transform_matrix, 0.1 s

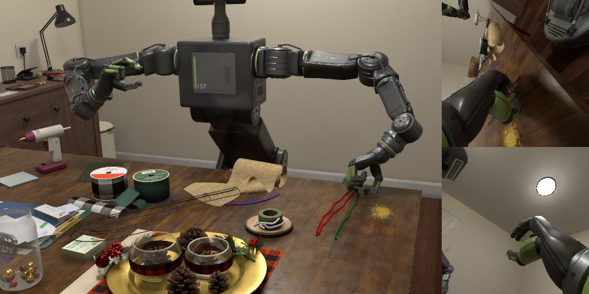R 431 -105 325, 0 100 0, 1 0 100, 29, tips 15 25 124, 24 69 125, 6 69 125, -10 40 66, -22 39 60. L 385 553 5, 43 -1 -90, 0 100 -1, 5, tips 18 -32 107, 18 -61 108, 6 -43 74, -10 -40 66, -21 -39 59. Camera 1802 731 580, -88 -37 -29, -38 93 -3
right matrix: -1.000 0.006 0.002 0.431 0.002 -0.001 1.000 -0.105 0.006 1.000 0.000 0.325; gripper: 0.029; thumb: 0.015 0.025 0.124; index: 0.024 0.069 0.125; middle: 0.006 0.069 0.125; ring: -0.010 0.040 0.066; little: -0.022 0.039 0.060
left matrix: -0.902 0.000 0.431 0.385 -0.003 1.000 -0.006 0.553 -0.431 -0.007 -0.902 0.005; gripper: 0.005; thumb: 0.018 -0.032 0.107; index: 0.018 -0.061 0.108; middle: 0.006 -0.043 0.074; ring: -0.010 -0.040 0.066; little: -0.021 -0.039 0.059

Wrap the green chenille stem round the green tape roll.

right matrix: -1.000 0.006 0.002 0.430 0.002 -0.002 1.000 -0.105 0.006 1.000 0.002 0.325; thumb: 0.015 0.024 0.124; middle: 0.006 0.068 0.125; ring: -0.010 0.040 0.065; little: -0.021 0.039 0.060
left matrix: -0.902 0.000 0.432 0.385 -0.002 1.000 -0.006 0.553 -0.432 -0.006 -0.902 0.001
